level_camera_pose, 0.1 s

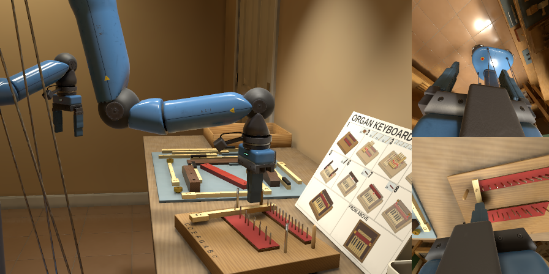R 122 369 1030, 0 100 0, 37 0 -93, 0. L -460 318 1512, 0 100 0, 82 0 -58, 94. Base. Camera 1300, 0 21 98, 100 -2 0
R531592507500600500537500407000 L385580628500600500582500442094 B500500500

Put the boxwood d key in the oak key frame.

R530593508500600500537500407000
